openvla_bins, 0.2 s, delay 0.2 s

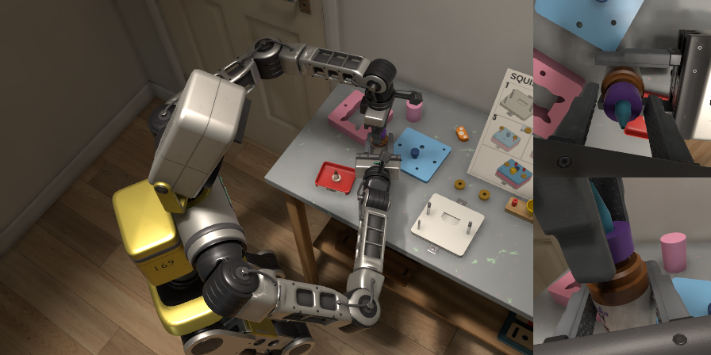R 298 -103 1593, 17 -78 60, 98 5 -21, 43. L 288 -117 1544, 15 55 82, -36 81 -47, 44. Base. Camera 1409, -15 -55 -82

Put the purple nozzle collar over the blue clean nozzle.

128 128 128 128 128 128 74 128 128 128 115 82 59 102 128 128 128
